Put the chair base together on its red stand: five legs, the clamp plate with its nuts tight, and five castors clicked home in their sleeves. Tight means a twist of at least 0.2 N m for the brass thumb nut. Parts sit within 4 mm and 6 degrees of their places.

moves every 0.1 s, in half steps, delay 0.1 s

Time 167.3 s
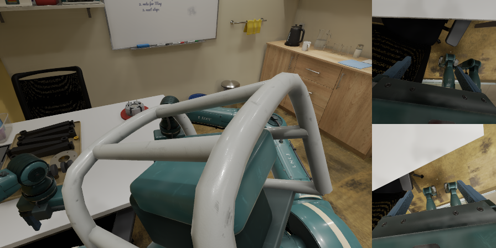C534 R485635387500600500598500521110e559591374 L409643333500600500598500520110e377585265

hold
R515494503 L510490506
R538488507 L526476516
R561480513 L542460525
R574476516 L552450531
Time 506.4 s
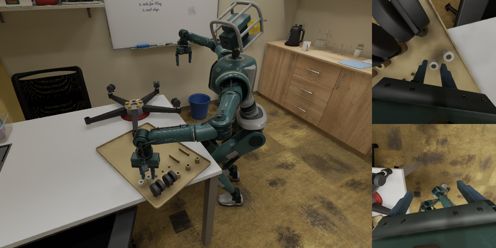C534 R493630650500600500577500564110e559603676 L456679407500600500400500506033e530613411

L500500500500500500483
hold
hold
hold
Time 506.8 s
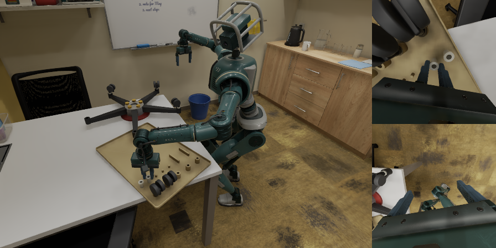C534 R493630650500600500577500564110e559603676 L456679407501600500400501506021e530613411

hold
L498500501500500500493
L498500501500500500504
hold
L500500500501500502500
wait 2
L500486500
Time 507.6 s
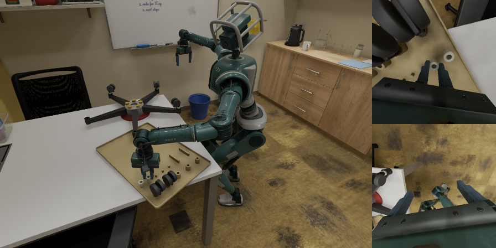C534 R493630650500600500577500564110e559603676 L456678407500600500400500506021e531613411

L499472503
L496450509500504500500
L490438523500512500500
L476444553500528500500
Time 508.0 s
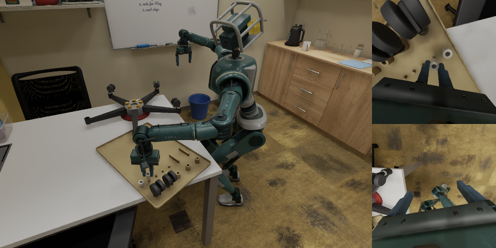C534 R493630650500600500577500564110e559603676 L455671408500600500400500508021e530612411

L463460585500542500500
Re499500498 L451474609500554500500e444492522
L446480622500560500500
L444480626500564500500
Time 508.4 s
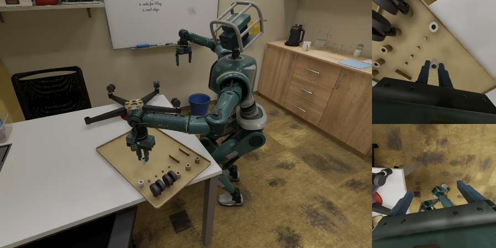C534 R493630650500600500577500564110e559603676 L447663427500600500408500539021e520611416

L444484626500564500500
L444484626500562500500
Re500500500 L444484626500562500500e420490564
L444484626501562502500e421490570
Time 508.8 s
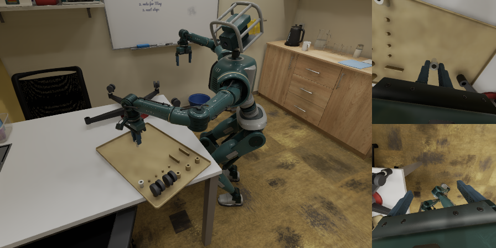C534 R493630650500600500577500564110e559603676 L436660454501600500435500576021e503610427

Re498504501 L444486622501562502500e427488581
L452502606500554500500
L461514586499542503500
L476522553501526502500
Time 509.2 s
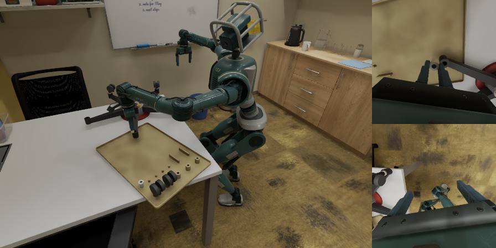C534 R493630650500600500577500564110e559603676 L425659478501600500471500596021e490609443

L490522523501512502500
L497514504
L500506500
hold
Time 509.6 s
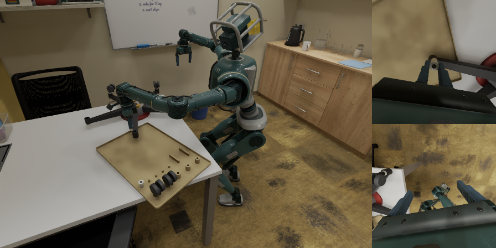C534 R493630650500600500577500564110e559603676 L423662482500600500479500598021e489611445

hold
hold
L513504502497500511500
L525506505493500522500
L525508505494500523500
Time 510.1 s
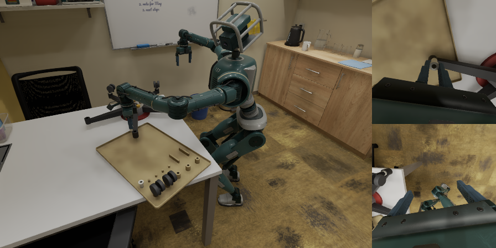C534 R493630650500600500577500564110e559603676 L424663483495600499479500598021e491611440

L517510502497500515500
L510510502499500507500
L507508501
L504506500
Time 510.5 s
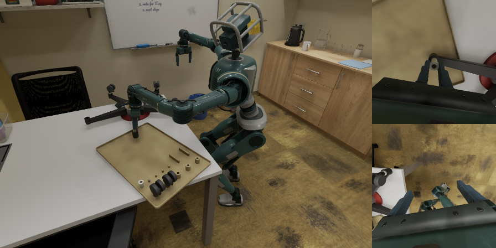C534 R493630650500600500577500564110e559603676 L428664483484599497479500598021e494612436

L503506501500500496500
L500506500502500487500
L497506499504500482500
L495506498503500480500
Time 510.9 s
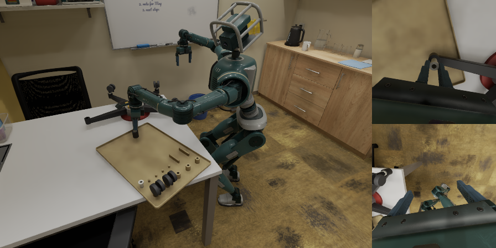C534 R493630650500600500577500564110e559603676 L428665484490599498479500598021e493613438

L493504499504500482500
hold
hold
hold
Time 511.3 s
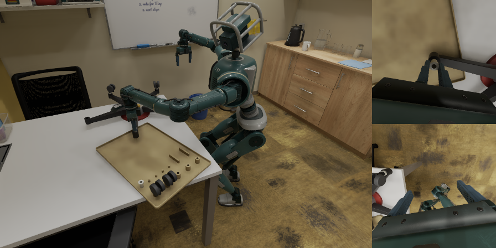C534 R493630650500600500577500564110e559603676 L427666483500600500479500598021e490613442

hold
L499510498
L499518498
L499524498
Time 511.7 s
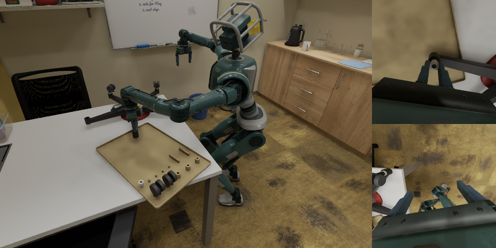C534 R493630650500600500577500564110e559603676 L427668483499600500479499598021e491614442

L500520500
L500514500
hold
hold
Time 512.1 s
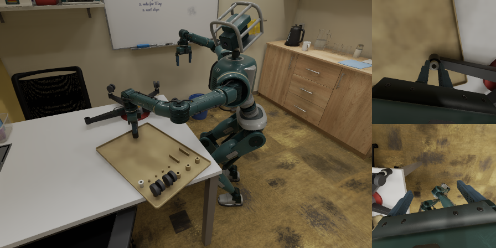C534 R493630650500600500577500564110e559603676 L427670483499600500479500598021e491615442

L500500500
hold
hold
hold
L500500500500500500511
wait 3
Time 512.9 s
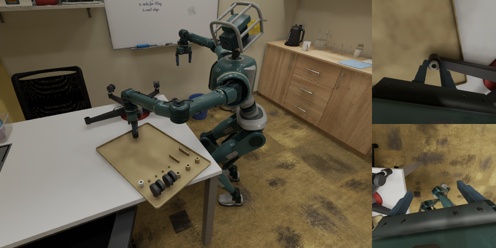C534 R493630650500600500577500564110e559603676 L427670483499600500479500598032e491615442

L500498500
L500488500
L503472494500496500500
L511456483500486500500
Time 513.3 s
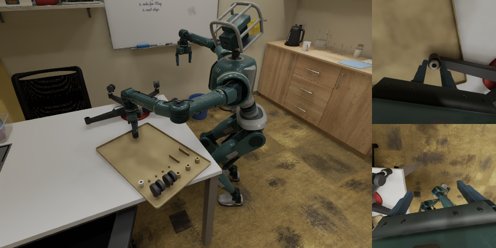C534 R493630650500600500577500564110e559603676 L427668483499600500478500598032e491614441

L524450460499470498503
L543460430501448497500
L559476406502430499504
L570488392502418499500
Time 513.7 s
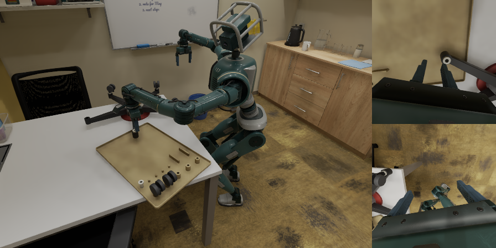C534 R493630650500600500577500564110e559603676 L437659467500600500440499580040e500611430

L573492388499414498504
L572492386499414498500
L572492386502414499505
L572492386502414499500
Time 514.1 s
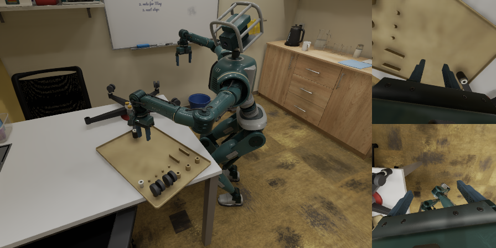C534 R493630650500600500577500564110e559603676 L450657446499600500407499537049e519611416

L572492386501414497503
L570494387501414497500
L570492387499414498500
L572492386499412498500
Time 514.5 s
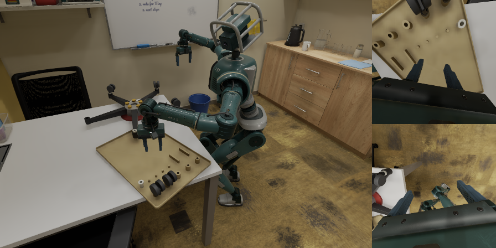C534 R493630650500600500577500564110e559603676 L464656422500600500403500476052e539611409

L566498393500418500500
L557512410500432500500
L540522434499452498500e540504495
L522526464499472498500
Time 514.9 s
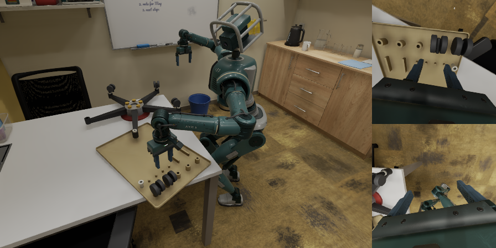C534 R493630650500600500577500564110e559603676 L476657403500600500426500432052e551610407

L508520485
L503512496500498500500
hold
hold
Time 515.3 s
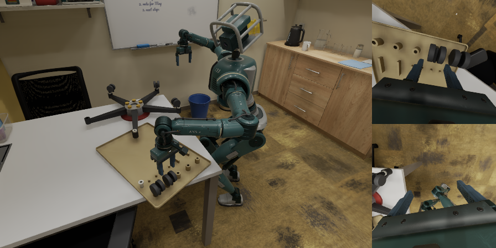C534 R493630650500600500577500564110e558604676 L477660401500600500430500429052e553610407

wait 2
L499516498
L500534496
L501544497
L502542499
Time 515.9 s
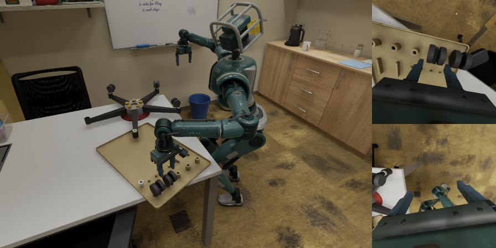C534 R493630650500600500577500564110e558604676 L477665400500600500430500429052e553610407

L500540500
L500536500
L500524500
hold
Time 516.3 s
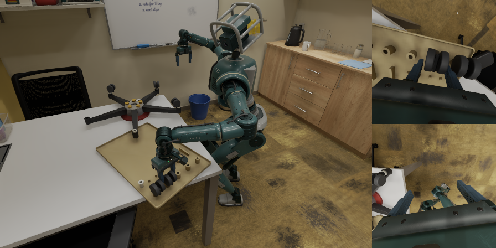C534 R493630650500600500577500564110e558604676 L477673400500600500430500429052e552610407

hold
L500500500500498500484
hold
hold
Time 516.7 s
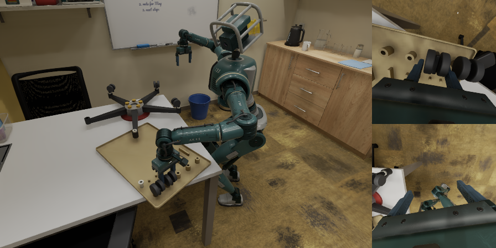C534 R493630650500600500577500564110e558604676 L477673400500600500430500428044e552610407

hold
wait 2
L500488500500502500490
L501474502
L498452505500504500500
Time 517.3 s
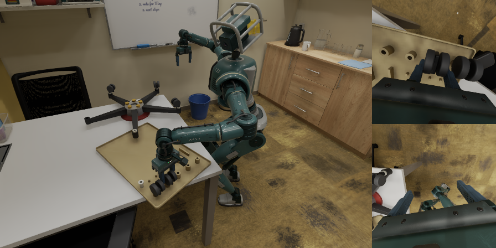C534 R493630650500600500577500564110e558604676 L477671400500600500430500429043e553610407

L493438513500512500500
L479440533500534500500
L463452555499558498500
L450470578497582499500
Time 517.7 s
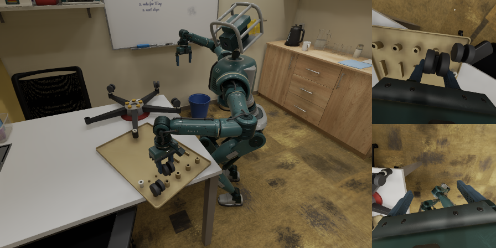C534 R493630650500600500577500564110e558604676 L473659407500600500415500447043e549610408

L441480591498596501500
L438486598498602501500e428500513
Re502494499 L435488597498602501500e423494517
L435486597498602501500e423496524
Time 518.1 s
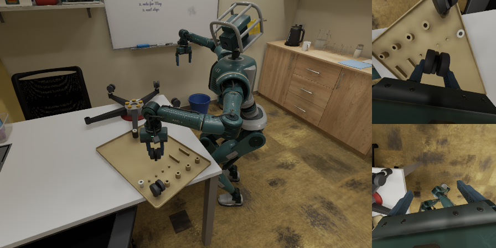C534 R493630650500600500577500564110e559603676 L461656426500600498401500515043e534610410

L438486598498604501500e421498530
L438486598498604501500e421498534
L438486598499604503500e421494539
L435488597499602503500e422494545
